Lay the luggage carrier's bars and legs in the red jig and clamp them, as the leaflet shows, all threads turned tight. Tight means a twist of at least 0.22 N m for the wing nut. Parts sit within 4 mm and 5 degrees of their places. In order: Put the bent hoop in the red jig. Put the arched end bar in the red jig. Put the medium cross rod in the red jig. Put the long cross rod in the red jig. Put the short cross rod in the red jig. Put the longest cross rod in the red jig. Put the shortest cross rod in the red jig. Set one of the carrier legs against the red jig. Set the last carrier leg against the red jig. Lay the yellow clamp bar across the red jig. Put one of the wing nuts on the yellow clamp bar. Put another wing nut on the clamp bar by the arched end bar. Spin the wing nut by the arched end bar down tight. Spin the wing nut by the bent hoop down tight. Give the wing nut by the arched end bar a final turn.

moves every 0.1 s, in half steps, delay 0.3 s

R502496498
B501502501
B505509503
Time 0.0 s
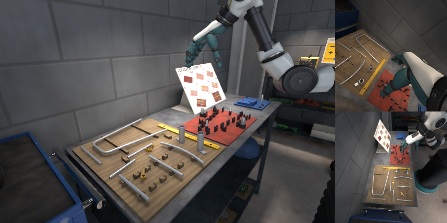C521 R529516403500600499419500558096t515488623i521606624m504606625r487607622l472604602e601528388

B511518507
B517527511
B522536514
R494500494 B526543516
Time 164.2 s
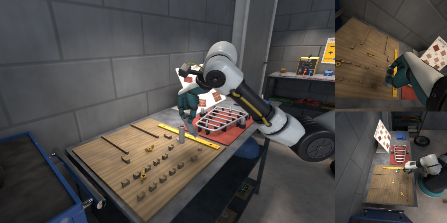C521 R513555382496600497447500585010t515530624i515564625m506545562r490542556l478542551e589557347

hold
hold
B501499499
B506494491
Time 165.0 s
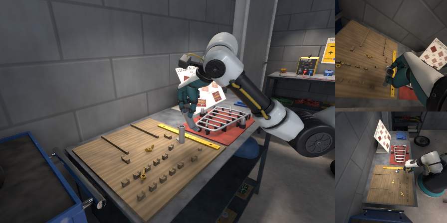C521 R514552383496600497448500585010t515530624i515564625m506545562r490542556l478542551e587555349

B534463445
B528470455
B518480470
B508492487
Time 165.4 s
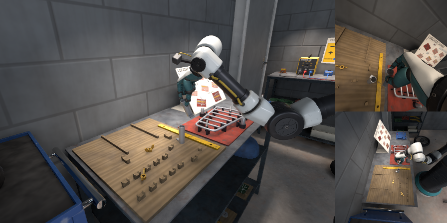C521 R514553418496600498460500592010t515530624i515564625m506545562r490542556l478542551e584555373

hold
hold
hold
hold
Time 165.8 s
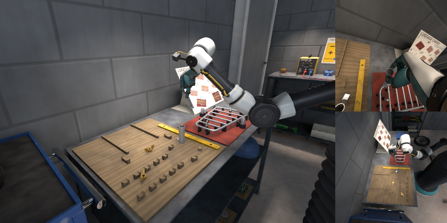C521 R518553442495600498469501595010t515530624i515564625m506545562r490542556l478542551e583556390

hold
hold
hold
hold
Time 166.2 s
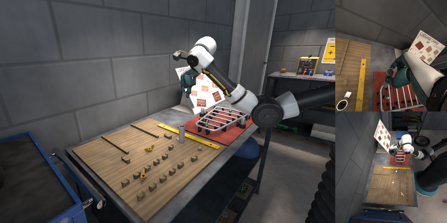C521 R518552440495600498468500595010t515530624i515564625m506545562r490542556l478542551e583555389

hold
hold
hold
Rt500513496i502488497r500501500
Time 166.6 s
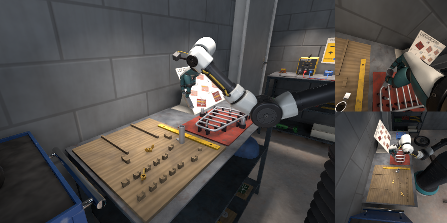C521 R518552440495600498468500595010t515530624i515564625m506545562r490542556l478542551e583555389

hold
hold
hold
R519498519496488506500
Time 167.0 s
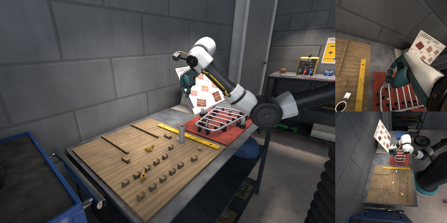C521 R518553440495600498468500595010t515530624i515564625m506545562r490543556l478542551e583555389

R536502542493476512500
R551506562493466518500
R549506560493466518500
R547506558491466518500
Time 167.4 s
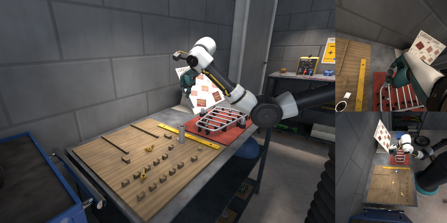C521 R519553441494600497466501594010t514530624i515564625m506545562r490543556l478542551e583556391

R547506556489466517500
R547506558489466517500
R547508558489466517500
R547510560487466515500
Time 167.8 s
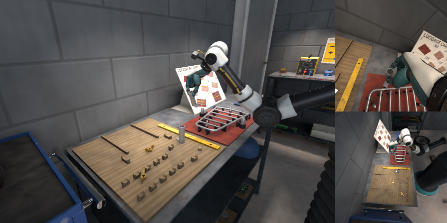C521 R527555453484598489446500584010t514530624i515565625m506545562r490543556l478542551e598563409

R547512558487466515500
R545512558485468515500
R545514558485468515500
R543514560485468513500
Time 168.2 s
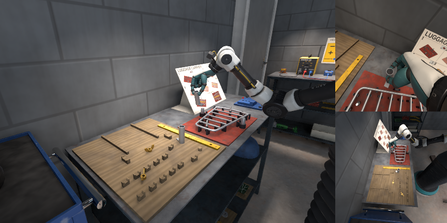C521 R535557463479595479430500572010t514530624i515565625m506545562r490543556l478542551e621562430

R541512556487470513500
R528506537490480510500t503512497i502487496
R513500515
R504496500
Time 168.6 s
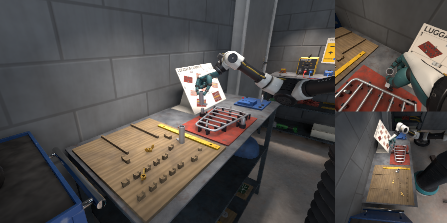C521 R544561475477590463415500552010t514530624i515565625m506545562r490543556l478542551e638552441

hold
hold
hold
R502502500494500502500
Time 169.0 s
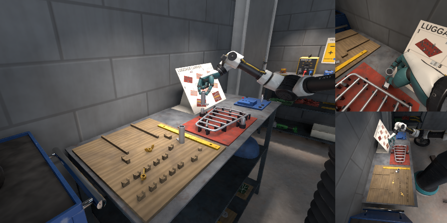C521 R547562480477587457410498544010t515530624i515564625m506545562r490543556l478542551e640548443

R502508500488502505500
R502512498484502505500
R504510498484502505500
R504506498
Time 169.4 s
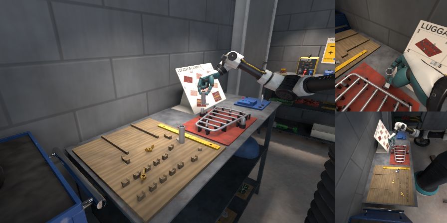C521 R547562480476587457410498544010t515530624i515564625m506545562r490543556l478542551e640548443

hold
hold
hold
hold
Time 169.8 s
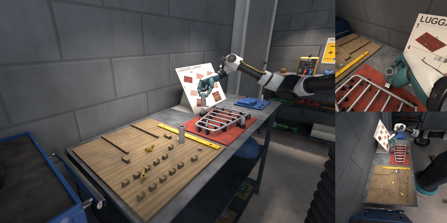C521 R547565480473582449411499545010t515530624i515564625m506545562r490543556l478542551e641548443

R502498498492494506500
R500502500489490513500
R500502498490490510500
R500500498496496506500
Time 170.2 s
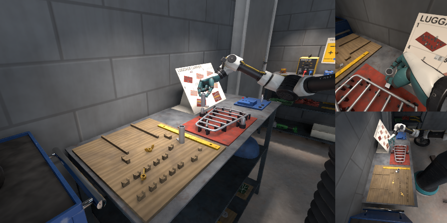C521 R547565480473582449411499545010t515530624i515564625m506545562r490543556l478542551e641549443

R502502496
R504512496500500500500
R504520496
R502528496
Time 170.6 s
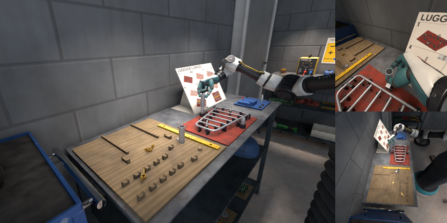C521 R547566480472577443409497541010t515530624i515564625m506545562r490543556l478542551e639548443

R502532498
R502532498
R504520498
hold
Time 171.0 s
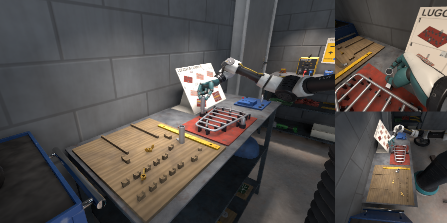C521 R547569480472577442409497541010t515530624i515564625m506545562r490543556l478542551e640549442

hold
R502494496
hold
hold
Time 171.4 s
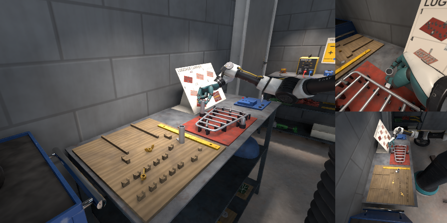C521 R547575480472577442409497541010t515530624i515564625m506545562r490543556l478542551e640551442

hold
R502494496
hold
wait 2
Rt501507498i501494498
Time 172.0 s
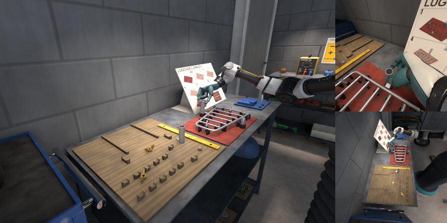C521 R547575480472577442409497541010t515530624i515564625m506545562r490543556l478542551e640551442

Rt500499500i500499500
Rt500498500i500502500
Rt500496500i500504500
Rt500493500i500508500m500500502r500499502l500499501
R502496496t500493500i500508500m500499506r500500504l500500503
Ri500505500m500500507r500499505l500499503
Rm500500506r500497505l501498506
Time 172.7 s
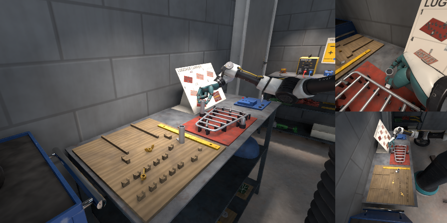C521 R547575480472577442409497541015t515527624i515567625m506545562r490543556l478542551e640551442

R502482498t500498500m500500505r500497504
R502456500m500499504r500498503l500500503
R491444480498494500500m500499504r500500502l500500502
R471458443494486500500m500500502r500500502
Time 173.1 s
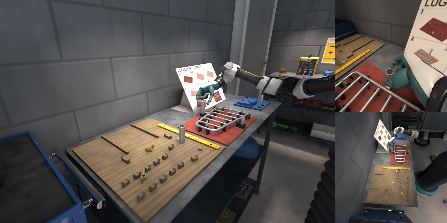C521 R547575480472577442409497541023t515521624i515574625m506545569r490542561l478540555e640551442

R454480412490480500500m500500501
R445490398488478503500r500500502
R445490398488476503500l501500501
R445492396488476503500
